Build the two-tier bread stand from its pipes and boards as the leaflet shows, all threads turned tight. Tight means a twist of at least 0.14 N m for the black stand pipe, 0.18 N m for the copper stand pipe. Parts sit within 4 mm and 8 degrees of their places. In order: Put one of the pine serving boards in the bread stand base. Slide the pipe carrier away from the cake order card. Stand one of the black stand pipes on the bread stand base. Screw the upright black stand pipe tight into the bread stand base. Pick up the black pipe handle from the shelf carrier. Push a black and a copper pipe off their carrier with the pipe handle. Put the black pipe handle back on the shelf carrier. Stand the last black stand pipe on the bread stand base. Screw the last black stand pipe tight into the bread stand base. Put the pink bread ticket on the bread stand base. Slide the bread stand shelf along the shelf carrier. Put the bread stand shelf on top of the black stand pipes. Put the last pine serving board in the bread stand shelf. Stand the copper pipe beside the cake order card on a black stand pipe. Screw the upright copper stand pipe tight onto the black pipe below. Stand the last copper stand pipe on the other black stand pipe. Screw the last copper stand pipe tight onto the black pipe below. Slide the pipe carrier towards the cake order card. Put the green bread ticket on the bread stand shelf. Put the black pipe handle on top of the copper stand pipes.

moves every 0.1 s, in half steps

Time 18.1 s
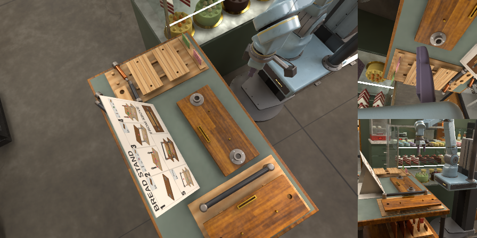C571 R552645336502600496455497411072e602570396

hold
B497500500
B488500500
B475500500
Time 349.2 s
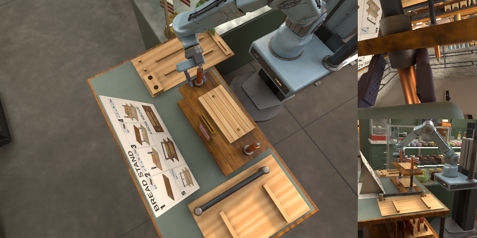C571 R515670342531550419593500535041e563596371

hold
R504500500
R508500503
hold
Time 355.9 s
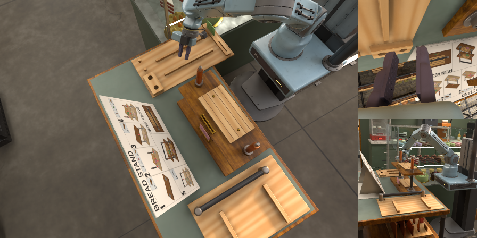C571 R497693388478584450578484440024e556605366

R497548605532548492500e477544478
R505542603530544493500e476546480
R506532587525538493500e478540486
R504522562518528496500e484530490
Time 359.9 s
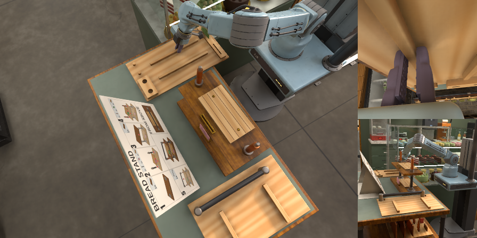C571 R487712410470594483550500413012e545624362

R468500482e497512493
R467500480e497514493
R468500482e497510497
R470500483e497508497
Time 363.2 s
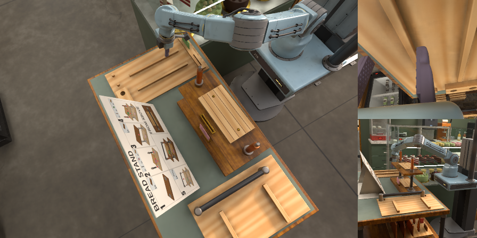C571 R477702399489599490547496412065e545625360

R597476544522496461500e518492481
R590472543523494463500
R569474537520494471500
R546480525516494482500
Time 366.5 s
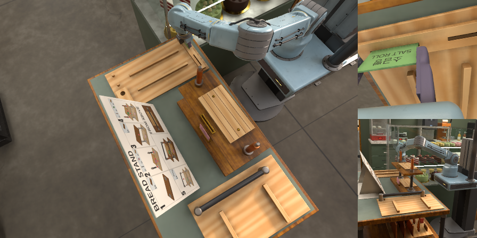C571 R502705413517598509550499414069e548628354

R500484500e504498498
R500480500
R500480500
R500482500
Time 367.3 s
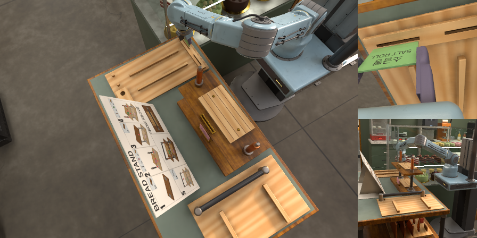C571 R502699413517598509550499414069e550625354

R498484496499496498500
R496464491500490496500
R488440473497470488500
R478426451490450478500
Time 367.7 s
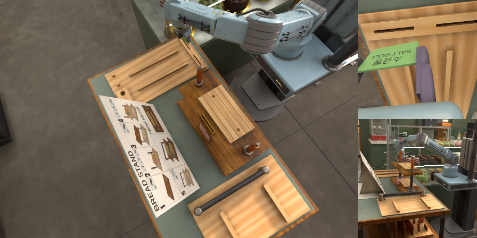C571 R501690408522597511564494423069e552621355

R473418440486440473500
R475420439484438474500
R479420435481434478500
R486424430481434482500
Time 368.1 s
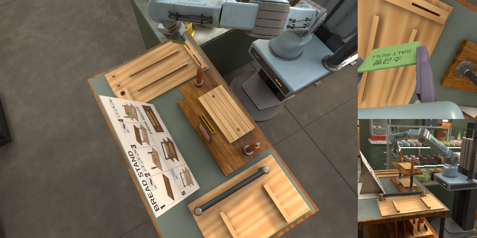C571 R496672394533593513589473464069e554612360

R491426423476432487500
R495432421476432491500
R499436419475430494500
R500440412474426496500
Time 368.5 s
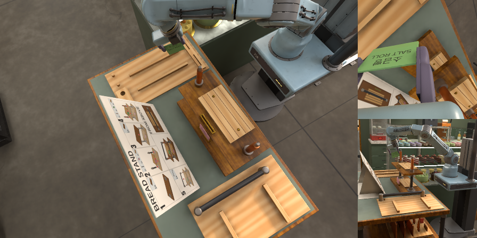C571 R495657376532594514592466520069e559605363

R496450409473426499500
R494460408473426499500
R492470405474422501500
R493480402474422505500
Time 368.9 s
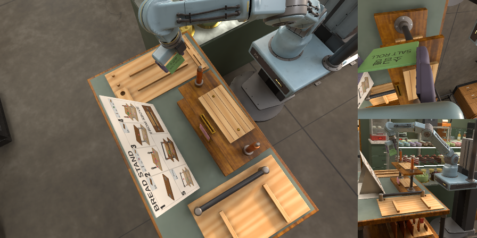C571 R494648356523597512564476573069e562602362

R499490402475422509500e520504471
R508500406478424510500
R522512407478428514500
R532522406479428521500
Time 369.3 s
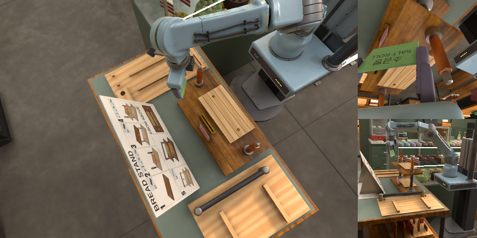C571 R498649335509600504516495599069e569602356

R543530410482430523500
R547534411486430526500
R547534415488434527500
R544530423490440526500
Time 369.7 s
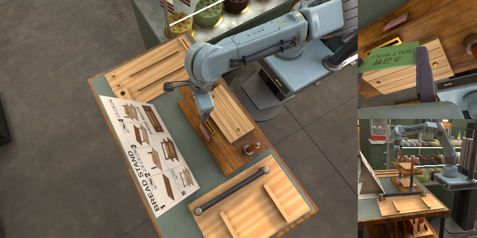C571 R508657316490599493465503594069e587598348

R533522441494454520500
R519514465498472514500
R508508483499486507500
R504502494
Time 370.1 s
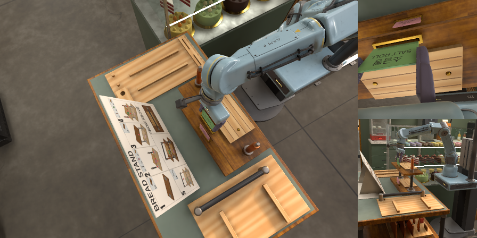C571 R512659309482598488448501585069e595597346

hold
hold
hold
R500504500497500497500
R500508500494500496500
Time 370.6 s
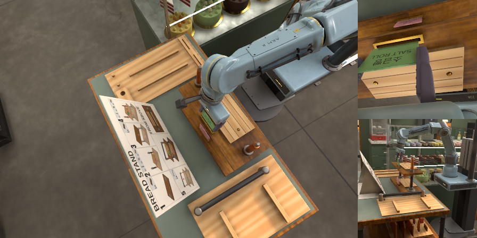C571 R512660309483598487448503585069e595596346

R499510503492500497500
R501510502492500497500
R501506502
R500506500
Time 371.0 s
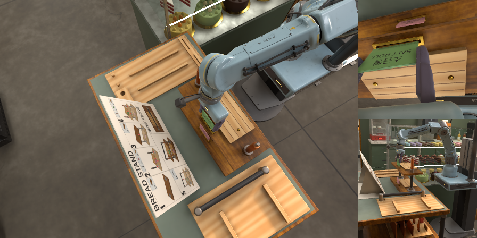C571 R512661309485597483448507585069e594596347

R500506500499500498500
R498508501
R499506503503500501500
R501504502503500503500
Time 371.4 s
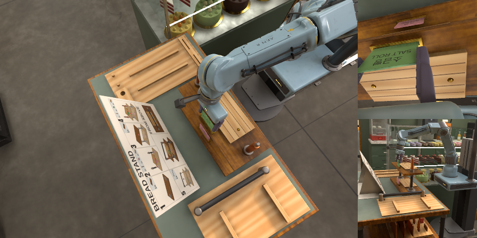C571 R512663310485598484448506585069e594596347

R502502499506500504500
R499502498506500504500
R501504497506500504500
R502506499505500502500
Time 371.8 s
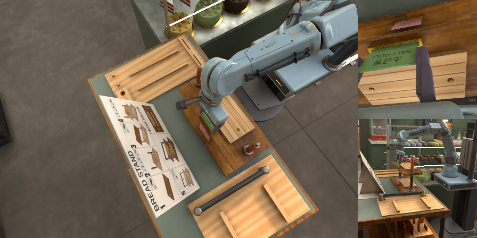C571 R512664309483598488448501586069e595597345

R502506499
R499504498
R500504500
R500504500
R500500500
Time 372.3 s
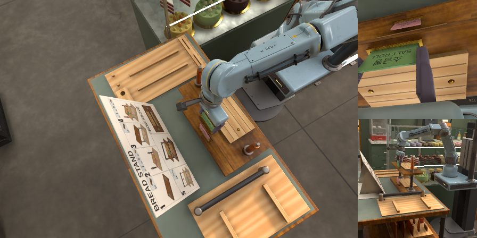C571 R512665309482598489448501586069e595598344

hold
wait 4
R500500500500500500510
hold
hold
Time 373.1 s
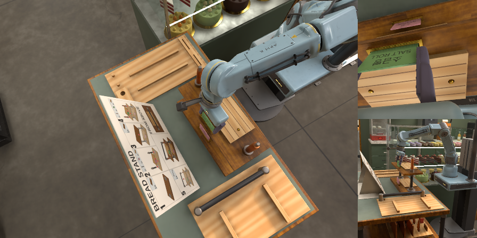C571 R512665309483598489448501586072e595598344

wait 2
R499500503
hold
R500496500
R499490498
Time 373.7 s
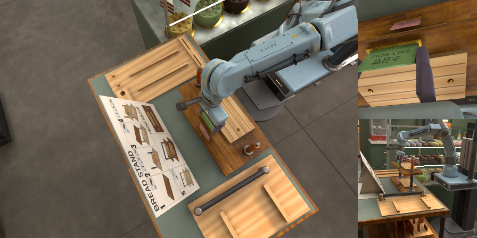C571 R512664309483598489448501586072e595598344

R500482500
R501474502
R500468500
R499466498
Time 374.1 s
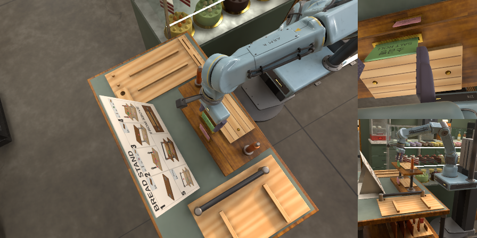C571 R512658309483598488448501586072e595596346

R500476500
hold
R500498500
hold
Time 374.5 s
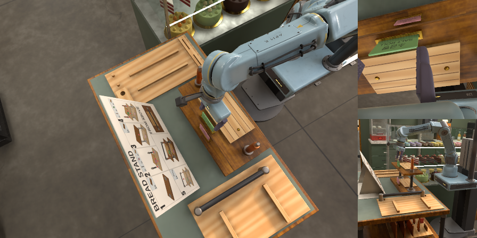C571 R512656309483598488448501586072e595596347

hold
hold
hold
R503492488497500503465
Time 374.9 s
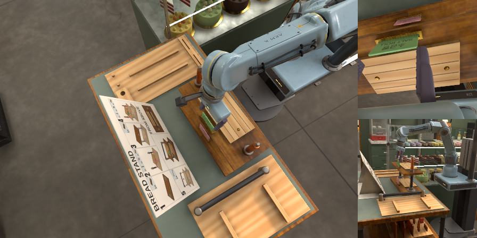C571 R512656309483598488448501586072e595596347

R509480472494498505500
R517462451490494507500
R522448431487492510500
R527440418485492511500
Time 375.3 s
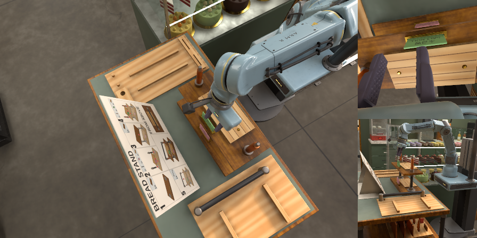C571 R515648299478596481445504583039e599594347

R529440414485492511500
R531446414486492513500
R535462412491494513500
R540494414496498511500
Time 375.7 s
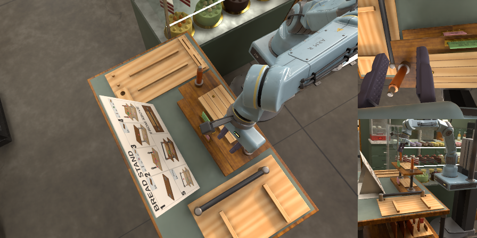C571 R524637278470591470440506580037e603596344

R539524417500502511500
R531550422501502508500
R521570429501502506500
R515580436500502504500
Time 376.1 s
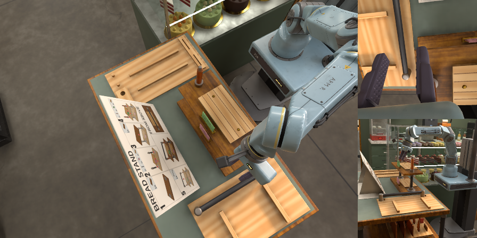C571 R530649262465589472441502581037e607606334

R518582443502502504500
R522588457504504500500
R526590471508504499500
R534596487512506497500
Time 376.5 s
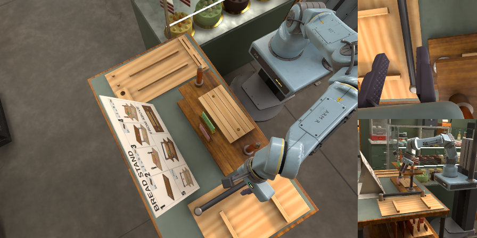C571 R536668253464590477444499583037e609618326

R536596501515510495500
R540594511519510494500
R537584514519510494500
R532566512515508495500
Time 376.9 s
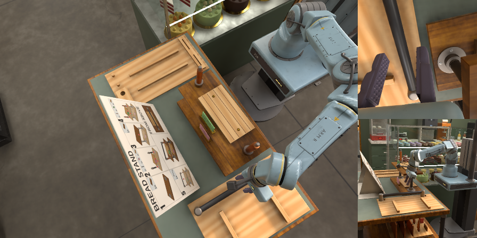C571 R544688256466594492450489586037e614627320

R519540507508506499500
R509518505504502498500
hold
R500500500
hold
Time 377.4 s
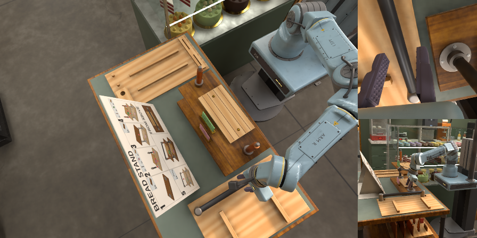C571 R546692256467594495451487586037e616630319

R499500498500500500494
R497504497
R492512493
R489522485
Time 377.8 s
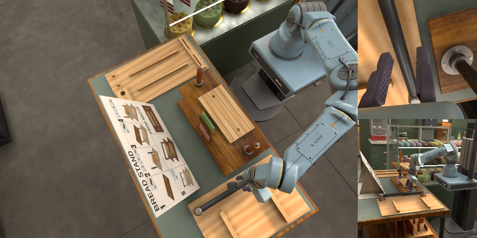C571 R545693255467594495451487586031e614631319

R485532481
R479538479
R479538479
R484532483
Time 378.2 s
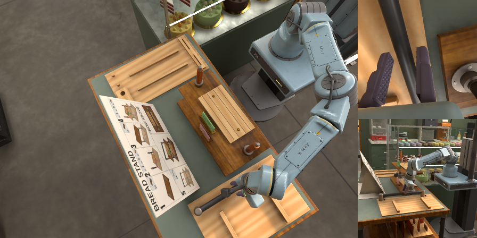C571 R541701251467594495451487586031e608640316

R488528488
R490522493
R492518497
R494514501
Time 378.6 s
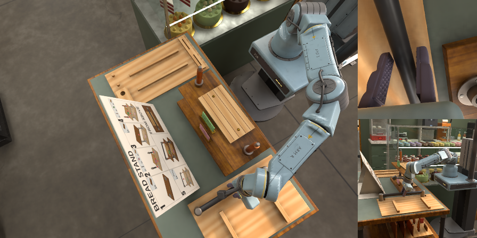C571 R539706249467594495451487586031e605645316

R497508499
R500504496
R504502494
R504500494500502500500
